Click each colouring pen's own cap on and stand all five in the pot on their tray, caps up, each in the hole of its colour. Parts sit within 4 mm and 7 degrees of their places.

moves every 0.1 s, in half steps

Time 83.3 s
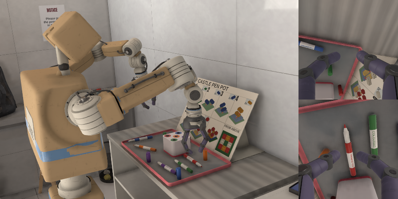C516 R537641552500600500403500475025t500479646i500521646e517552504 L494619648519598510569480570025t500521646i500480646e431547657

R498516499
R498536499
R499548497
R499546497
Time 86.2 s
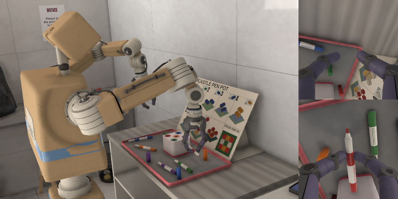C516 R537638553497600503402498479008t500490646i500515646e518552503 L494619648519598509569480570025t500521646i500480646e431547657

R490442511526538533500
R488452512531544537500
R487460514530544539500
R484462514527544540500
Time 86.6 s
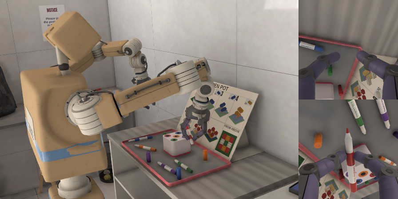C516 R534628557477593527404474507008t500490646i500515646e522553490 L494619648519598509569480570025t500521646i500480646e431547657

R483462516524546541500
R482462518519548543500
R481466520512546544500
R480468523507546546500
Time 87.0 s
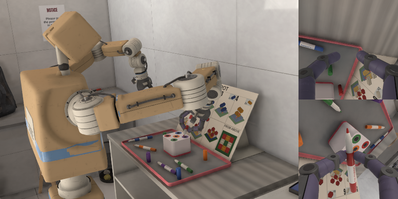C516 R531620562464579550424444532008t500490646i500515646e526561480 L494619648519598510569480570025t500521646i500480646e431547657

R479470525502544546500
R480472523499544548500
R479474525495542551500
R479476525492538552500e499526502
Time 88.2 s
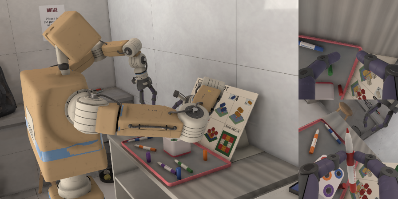C516 R518607580448539576552445565008t500490646i500515646e525585480 L494619648519598510569480570025t500521646i500480646e431547657

R476500526483524558500t500509496i500488496
R478506527480522559500
R478510527480520559500
R478516527480518559500
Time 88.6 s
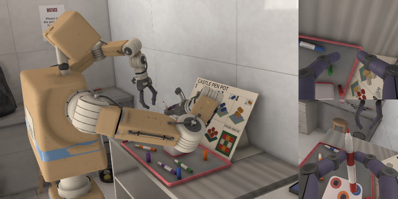C516 R514608587446528580579484559008t500490645i500515647e522595484 L494619648519598510569480570025t500521646i500480646e431547657

R480522523482516556500
R486526515489510537500
R491526505495506515500
R496516498498502504500
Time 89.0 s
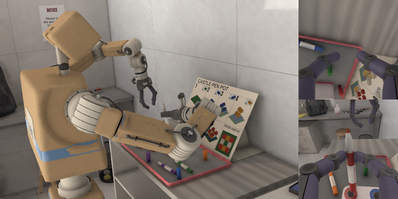C516 R511614591446520582584512552008t500490645i500516647e518603487 L494619648519598510569480570025t500521646i500480646e431547657

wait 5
R496496498
hold
hold
hold
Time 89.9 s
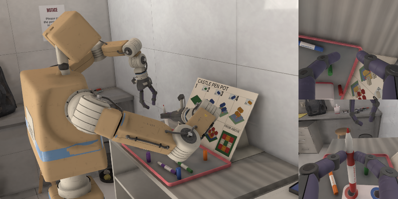C516 R511614591446520582584512552008t500490645i500516647e518603487 L494619648519598510569480570025t500521646i500480646e431547657

R494502495
R490508493
R492508494
R495506496
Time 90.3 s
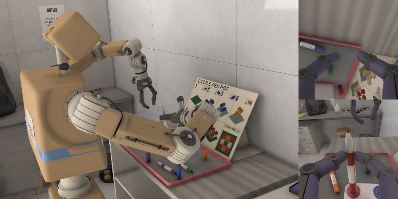C516 R510616590446520582584512552008t500490645i500516647e518604486 L494619648519598510569480570025t500521646i500480646e431547657

R496504498
R496504500
R498502499504500502500
R500500496507500504500
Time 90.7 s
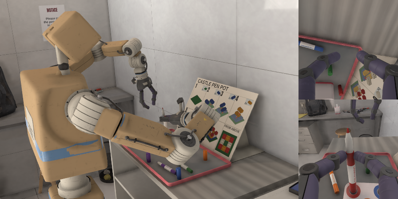C516 R510617590446518582584512553008t500490645i500516647e517605486 L494619648519598510569480570025t500521646i500480646e431547657

R503500490512498508500
R505502485515498510500
R503502488512500508500
R500498496
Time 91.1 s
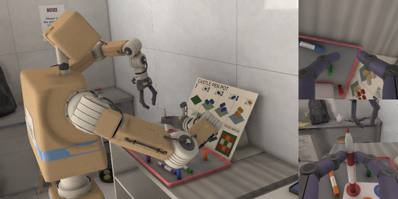C516 R511618588445508583583513554008t500490645i500516647e516608485 L494619648519598510569480570025t500521646i500480646e431547657

hold
hold
hold
hold
R501504494505500503500
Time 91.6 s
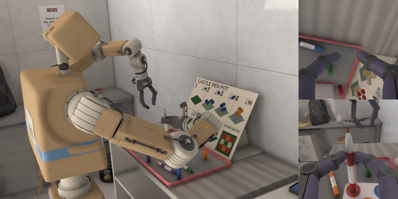C516 R511618588445508583583513554008t500490645i500516647e516608485 L494619648519598510569480570025t500521646i500480646e431547657

R503512490510498507500
R503528490510500507500
R502540492507500504500
R498552495
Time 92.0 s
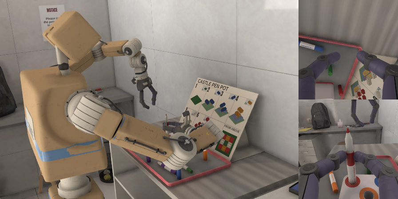C516 R512625587444500583582513555008t500490645i500516647e515609486 L494619648519598510569480570025t500521646i500480646e431547657

R496552498
R496536498500500500500
R496520498
hold
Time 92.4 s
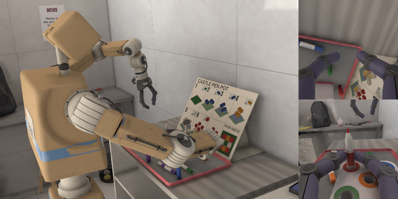C516 R512633587444500583582513556008t500490645i500516647e514609490 L494619648519598510569480570025t500521646i500480646e431547657

hold
R497496496
hold
Rt500506497i500491497
Rt500502499i500497499
Rt500499500i500501500
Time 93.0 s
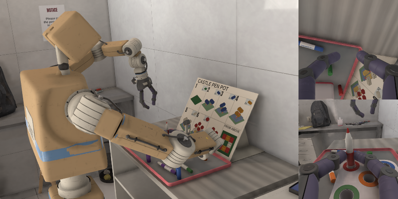C516 R512633587444500583582513556009t500490645i500516647e514609490 L494619648519598510569480570025t500521646i500480646e431547657

Rt500497500i500503500
Rt500495500i500505500
Rt500487500i500509500
Rt500490501i500505500
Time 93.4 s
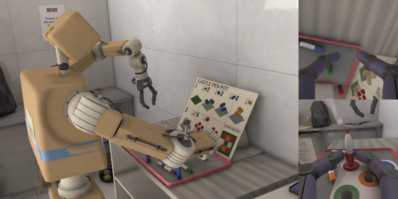C516 R512633587444500583582513556020t500484646i500521647e514609490 L494619648519598510569480570025t500521646i500480646e431547657

Ri500502500
R496492498t500498500
R496474498
R497454496
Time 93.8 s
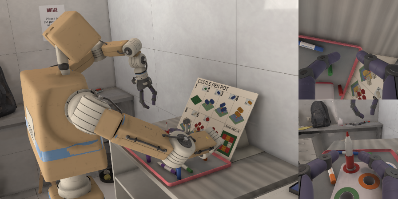C516 R512631587444500583582513555029t500477646i500523647e514609489 L494619648519598510569480570025t500521646i500480646e431547657

R499434493
R501422494502500496500e515488478
R498424499499494479500
R492426507497490461500
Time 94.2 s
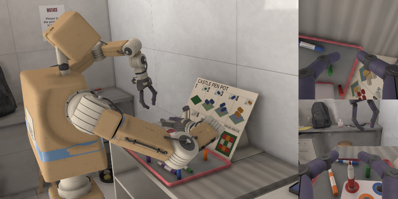C516 R512617586443504582582508557029t500477646i500523647e517606484 L494619648519598510569480570025t500521646i500480646e431547657

R486442520497486447500
R481462526498484441500
R484472528498482437500
R489480523496482436500
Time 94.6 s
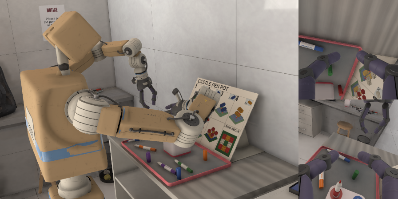C516 R510608592441531575571475566029t500477646i500523647e522590491 L494619648519598510569480570025t500521646i500480646e431547657

R493488519497480438500
R495494515497480438500
R502498514497478438500
R505500512496478440500
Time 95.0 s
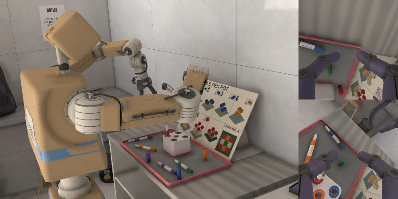C516 R510608596451558565542450576029t500477646i500523647e522573499 L494619648519598510569480570025t500521646i500480646e431547657

R509502509496478440500
R514506507496476440500
R518510504495474442500
R522514504494474439500
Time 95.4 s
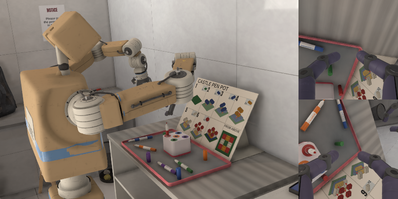C516 R514611598471577556502442581029t500477646i500523647e518561506 L494619648519598510569480570025t500521646i500480646e431547657

R525518503493476441500
R528520502491474440500
R530524502491474442500
R532528502491476442500
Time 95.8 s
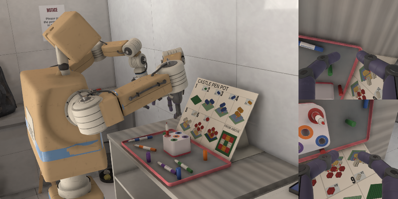C516 R521616599497588548463455581029t500477646i500523647e514555512 L494619648519598510569480570025t500521646i500480646e431547657

R535534502489474441500e478486527
R536540500487474440500
R536546500486476442500
R534550499489478446500
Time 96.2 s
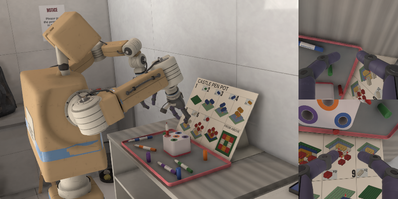C516 R530625600527587542434486574029t500477646i500523647e510553517 L494619648519598510569480570025t500521646i500480646e431547657

R523548498493486465500
R508540497496494485500
R502524496
R497508496501500498500
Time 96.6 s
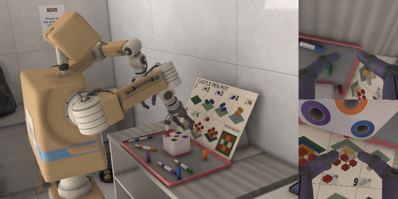C516 R534634600539583541427500569029t500477646i500523647e509558520 L494619648519598510569480570025t500521646i500480646e431547657

hold
hold
R501516498
R503536499
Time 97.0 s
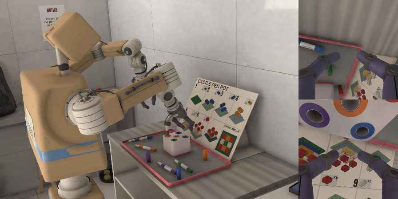C516 R534635600539582541428500569029t500477646i500523647e509559520 L494619648519598510569479570025t500521646i500480646e431547657

R504548500
R505550498
R502536496
R500518496
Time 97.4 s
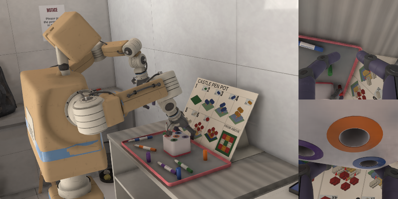C516 R535646600539583541428500569029t500477646i500523647e509566521 L494619648519598509569480570025t500521646i500480646e431547657

R497506496
hold
hold
hold
Rt500505500i500494500
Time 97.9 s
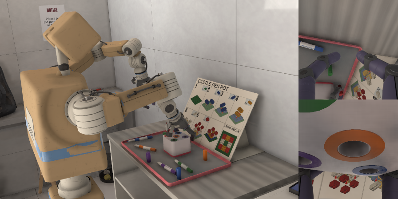C516 R535647600539583541428500569029t500477646i500523647e509567521 L494619648519598509569480570025t500521646i500480646e431547657

hold
hold
Rt500505500i500494500
Ri500494500
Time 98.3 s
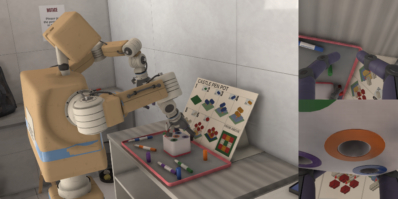C516 R535647600539583541428500569016t500483646i500516647e509567521 L494619648519598509569480570025t500521646i500480646e431547657

Rt500505500i500494500
Rt500501500i500498499
Rt500503498i500494497
R499498497t500506497i500489495
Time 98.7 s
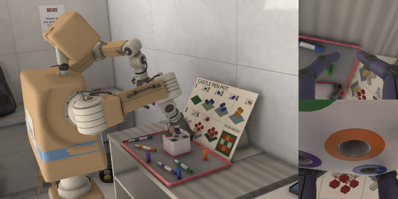C516 R535647600539583541428500569013t500484646i500514647e509567521 L494619648519598509569480570025t500521646i500480646e431547657

Rt500509496i500487494
Ri500488495
hold
R499486497
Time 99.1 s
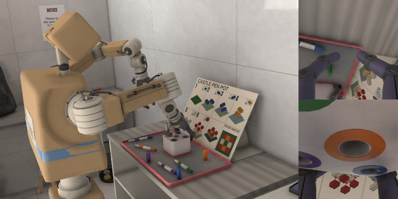C516 R535647600539583541428500569011t500485645i500513646e509567521 L494619648519598509569480570025t500521646i500480646e431547657

R499468497
R494446495500496500500e499460493
R485426490499492497500
R478412487497488496500
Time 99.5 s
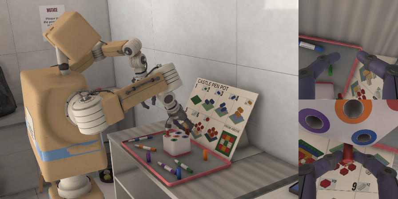C516 R534637600539582542426501567011t500485645i500513646e510559520 L494619648519598509569480570025t500521646i500480646e431547657

R470406483495484496500
R463408480495480493500
R455410478495476493500
R450416475493470492500
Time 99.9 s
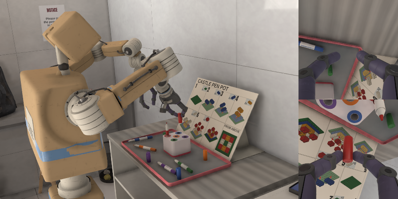C516 R525615596536582545415508553011t500485645i500513646e509545514 L494619648519598509569480570025t500521646i500480646e431547657

R441420471492466489500
R434446467493462488500e493454468
R432484467494460486500e500474473
R444512473495468488500e505494485
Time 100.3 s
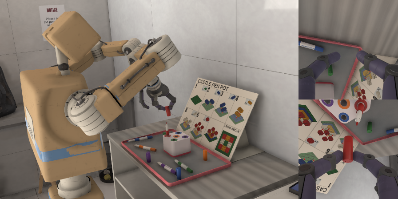C516 R511607590531581551406519527011t500485645i500513646e508535507 L494619648519598509569480570025t500521646i500480646e431547657

R469526485495482496500e508510497
R492522494
R499510497500500500500
hold
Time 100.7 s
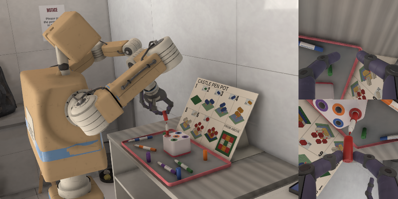C516 R509611589530581551405520523011t500485645i500513646e509537507 L494619648519598509569480570025t500521646i500480646e431547657

hold
R497510496
R497524496503498499500
R495524497
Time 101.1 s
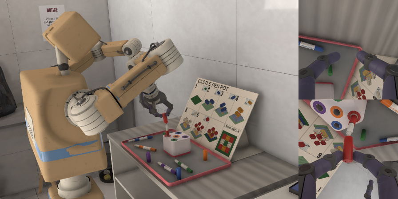C516 R509614589529580552405520522011t500485645i500513646e510538507 L494619648519598509569480570025t500521646i500480646e431547657

R495516497
R496508498
R499506497
R504502495
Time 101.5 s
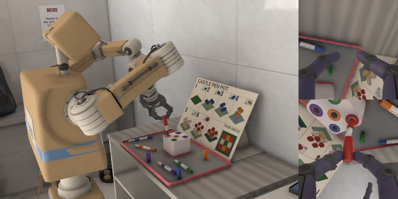C516 R509617589529580552405521522011t500485645i500513646e510540508 L494619648519598509569480570025t500521646i500480646e431547657

R507500495
R509498495
R509498495502500505500
R507500495505502513500
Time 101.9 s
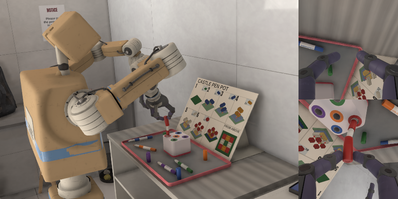C516 R511617589527581553404517523011t500485645i500513646e512541506 L494619648519598509569480570025t500521646i500480646e431547657

R504500495506500521500
R503502495506500523500
R502502496506500521500
R499500497503500512500
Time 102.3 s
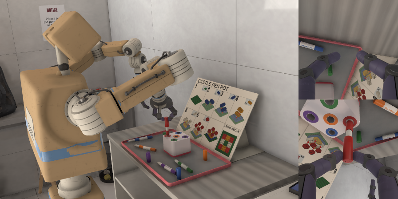C516 R511618588515582556403502523011t500485645i500513646e517546500 L494619648519598510569480570025t500521646i500480646e431547657

hold
hold
R499506497
R499512497
